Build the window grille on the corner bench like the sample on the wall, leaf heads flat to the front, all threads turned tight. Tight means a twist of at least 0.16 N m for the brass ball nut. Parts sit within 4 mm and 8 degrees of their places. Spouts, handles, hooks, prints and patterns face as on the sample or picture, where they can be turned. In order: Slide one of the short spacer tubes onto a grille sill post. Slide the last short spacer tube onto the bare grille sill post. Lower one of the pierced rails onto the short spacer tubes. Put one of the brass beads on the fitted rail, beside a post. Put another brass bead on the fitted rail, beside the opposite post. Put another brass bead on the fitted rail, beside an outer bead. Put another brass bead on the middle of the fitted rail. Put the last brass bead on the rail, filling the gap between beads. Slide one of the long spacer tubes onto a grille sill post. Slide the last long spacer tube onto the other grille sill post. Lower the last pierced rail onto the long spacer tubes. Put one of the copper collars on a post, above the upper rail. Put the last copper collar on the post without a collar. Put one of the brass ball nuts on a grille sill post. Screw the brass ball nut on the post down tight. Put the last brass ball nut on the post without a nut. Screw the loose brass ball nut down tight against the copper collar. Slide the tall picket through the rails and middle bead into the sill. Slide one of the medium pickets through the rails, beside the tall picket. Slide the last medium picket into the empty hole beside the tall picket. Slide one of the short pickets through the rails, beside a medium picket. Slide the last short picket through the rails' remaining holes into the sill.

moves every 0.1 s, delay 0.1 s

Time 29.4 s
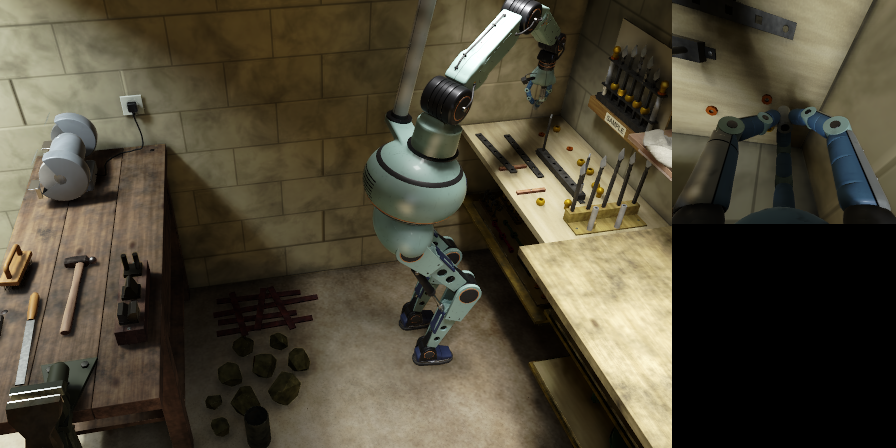C538 R690776796500600508512492599012t500487646i513507646m488506646e641669734

R500461465499514501500
R501462463499513501500
R501466462499513500500
R501471460499514500500
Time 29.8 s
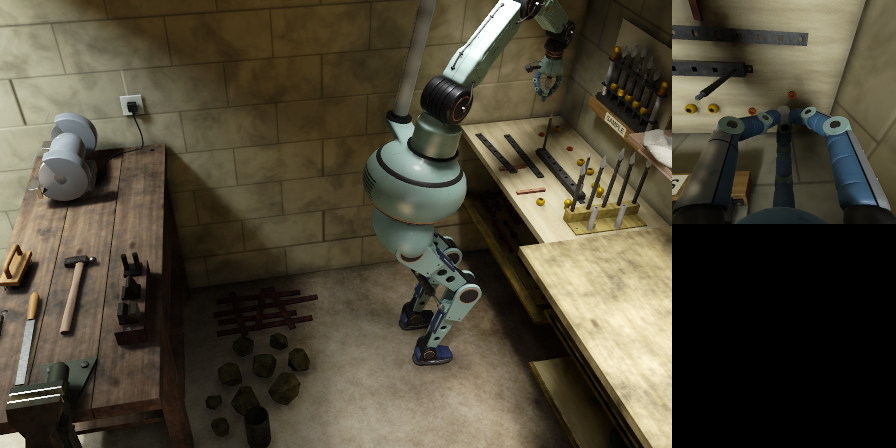C538 R691760780502600508532492594012t500487646i513507646m488506646e636654722

R501482458499514501500
R501493457499514501500
R501504464499512500500
R501510473499509500500
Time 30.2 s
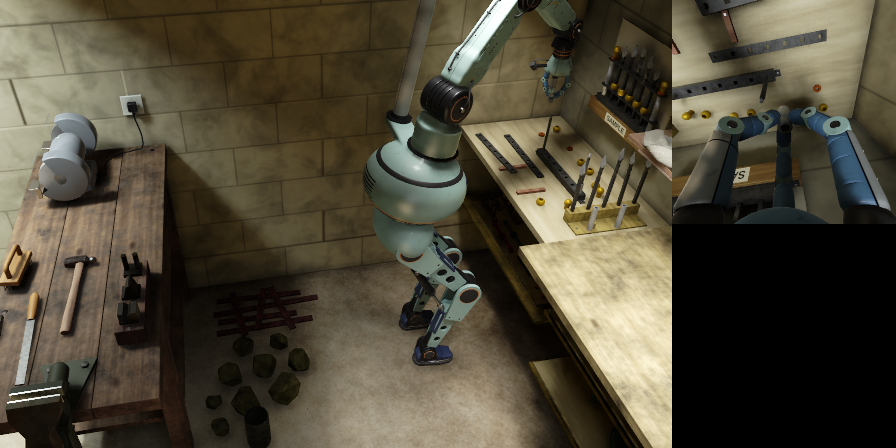C538 R691756762503600507551493586012t500487646i513507646m488506646e633646712

R501512484499505500500
R501510493499502500500
R500506498
hold
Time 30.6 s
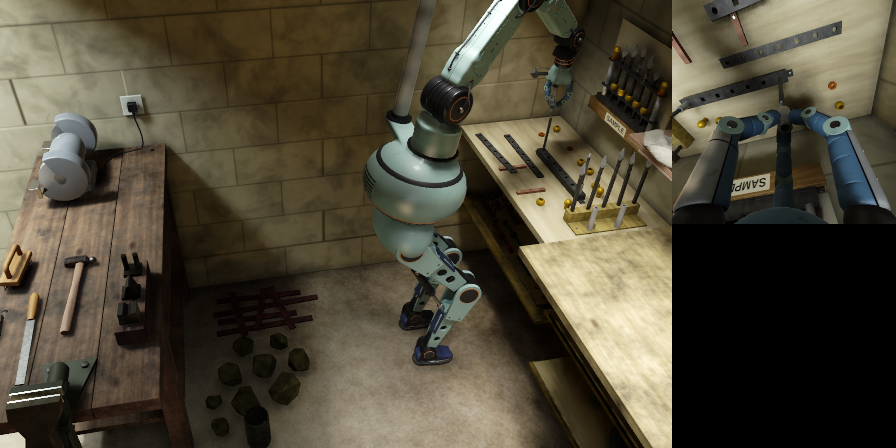C538 R692760758503600505555494583012t500487646i513507646m488506646e634647711

hold
R500503500
R501507499
R501509499
R501509500
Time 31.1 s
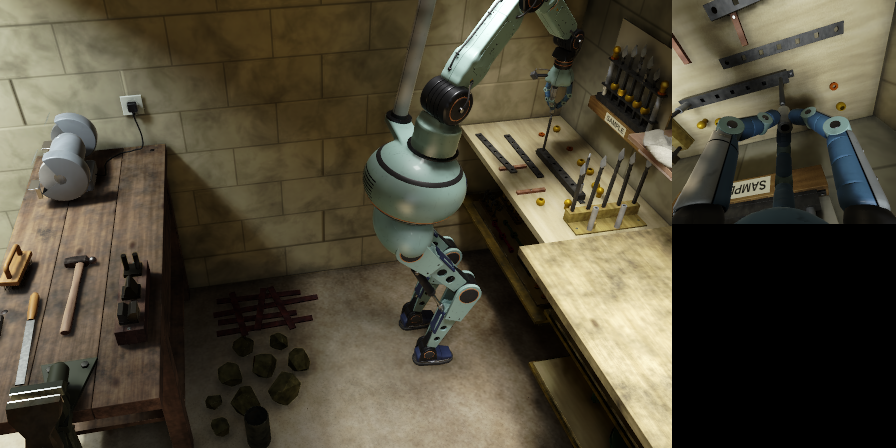C538 R692762757503600505555494584012t500487646i513507646m488506646e635648712

R501508500
R500506500
R500503500
hold
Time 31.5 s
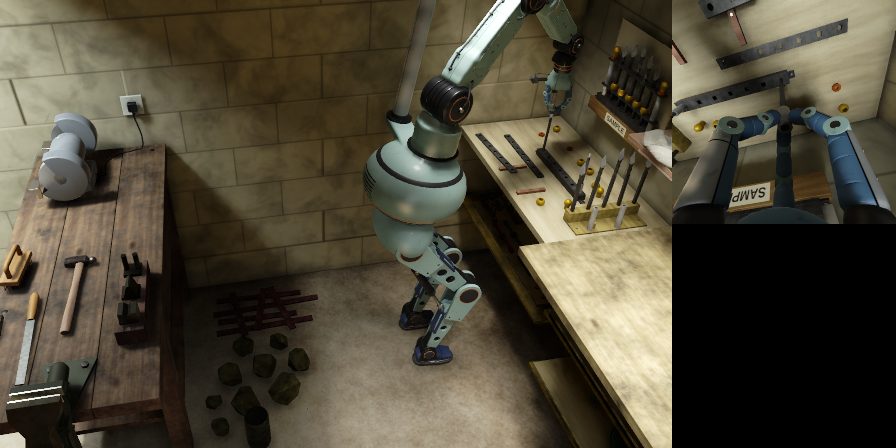C538 R692765757503600505555494584012t500487646i513507646m488506646e636649712

hold
R500506500
R500512500
R500515500498500500500
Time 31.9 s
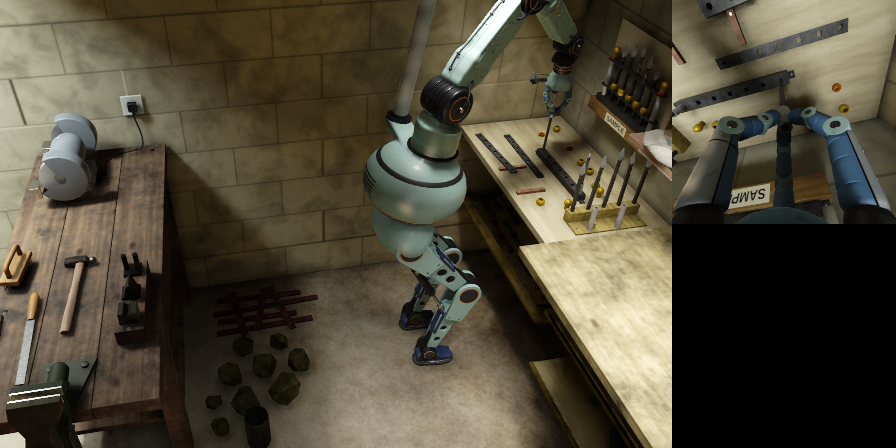C538 R692767757503600505555494584012t500487646i513507646m488506646e637650713

R499516500496501499500
R499516501493500497500
R499515502489500495500
R499515503487500494500
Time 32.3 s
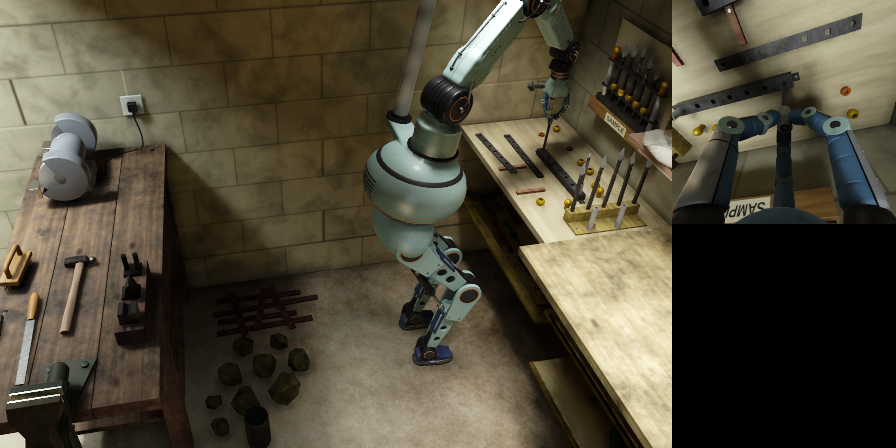C538 R692774757506600497555499584012t500487646i513507646m488506646e639654718

R499515503486500494500
R499516502485501494500
R499516502485501494500
R499516502485500494500t500507497i493496497m508495496
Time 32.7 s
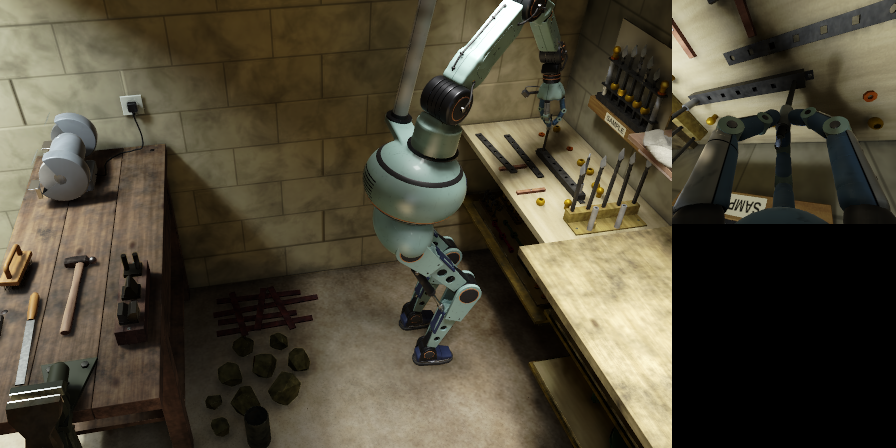C538 R692781758514596476556512582012t500486646i512507645m488506646e640662728

R499515502486500494500t500506497i495497498m507496496
R499514502488500494500t500507497m508496496
R500515501490500495500t500509496i494496498m510495495
R500520500493500497500t500508496i495496498m509496496
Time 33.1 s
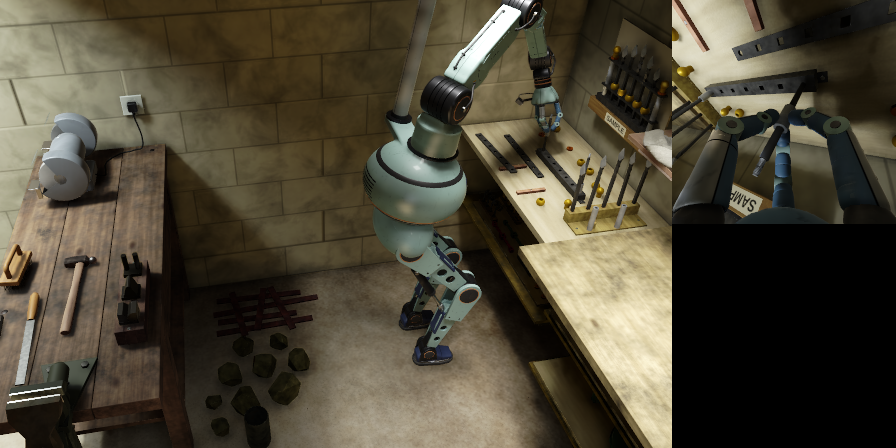C538 R691787758521589459558523579013t500485647i512507645m487506647e640671736

R500526500t500509496i493495497m510496495
R500527500t500510495i491494496m510495494
R500525500t500509496i492495497m509495495
R500519499t500507496i494496497m507496496
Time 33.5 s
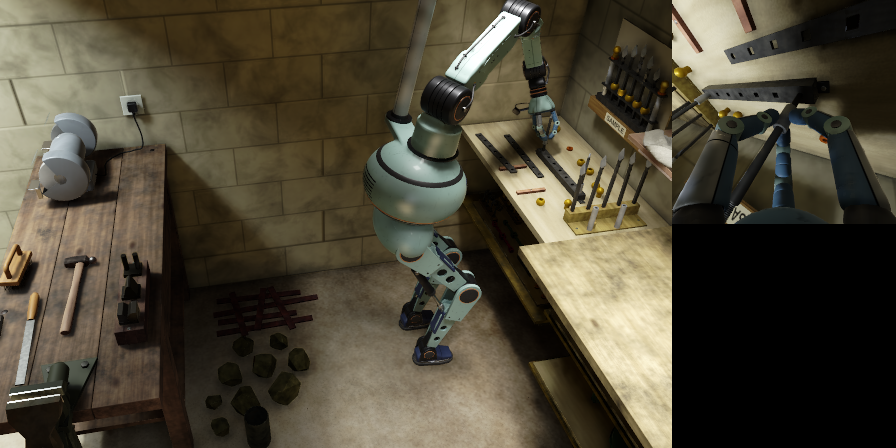C538 R691797758523586455558525577014t500485647i514507646m487506646e643679740

R500513499
R500507500t500508496i493496497m508496496
Rt500509496i492495497m509495495
Rt500508496i494496498m508496496
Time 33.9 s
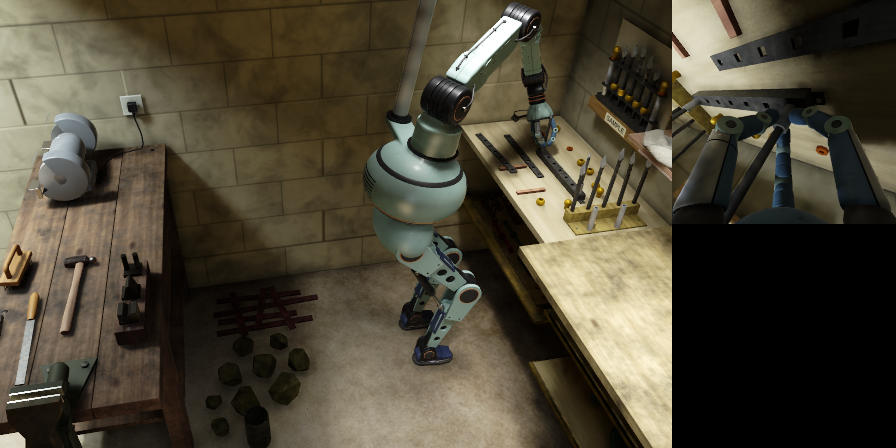C538 R691802758523586455558525577014t500485647i514507646m487506647e643681741

hold
Rt500506497i496497498m506497497
Rt500502499i498499499m502499499
Rt500499500i501501500m499501500
Rt500497500i503502500m497502500
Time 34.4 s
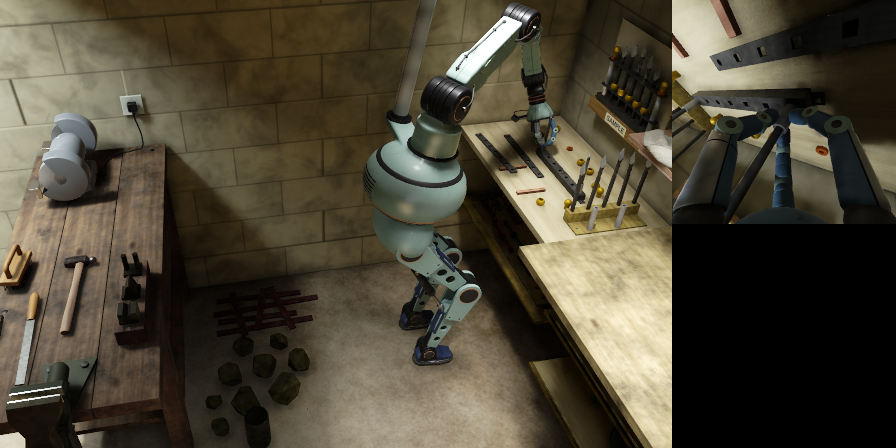C538 R691802758523586455558525577015t500484647i514508645m486507647e643681741

Rt500495500i505503501m496502500
Rt500490500i510506501m491505500
Rt500492500i506504501m493505500
hold
